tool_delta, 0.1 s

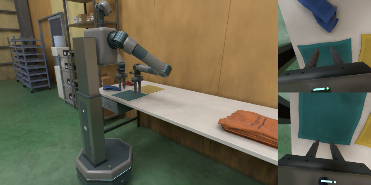R -19 497 1614, 0 100 -1, 69 0 73, 47. L -192 498 1779, 0 100 0, 69 0 73, 49. Base. Camera 1356, 0 30 96, 100 1 0

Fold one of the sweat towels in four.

R501501532500500499500 L499500531500500500500 B500500500
